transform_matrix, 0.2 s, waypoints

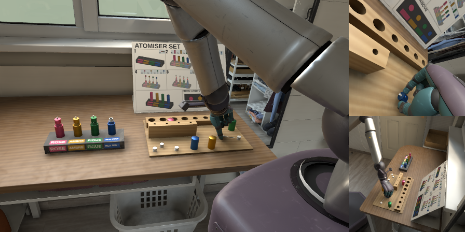R 513 -187 25, -21 -24 -95, 79 -61 -2, 6, tips 15 31 125, 15 61 126, 6 43 74, -10 40 66, -21 39 59. Camera -31 339 479, 76 -45 -47, -48 -87 7
matrix: 0.570 0.795 -0.209 0.513 0.758 -0.606 -0.241 -0.187 -0.318 -0.020 -0.948 0.025; gripper: 0.006; thumb: 0.015 0.031 0.125; index: 0.015 0.061 0.126; middle: 0.006 0.043 0.074; ring: -0.010 0.040 0.066; little: -0.021 0.039 0.059

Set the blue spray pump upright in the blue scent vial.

matrix: 0.570 0.795 -0.209 0.513 0.758 -0.606 -0.241 -0.187 -0.319 -0.021 -0.948 0.025; gripper: 0.003; thumb: 0.016 0.034 0.123; index: 0.016 0.058 0.124; middle: 0.006 0.043 0.072; ring: -0.010 0.040 0.064; little: -0.021 0.039 0.057
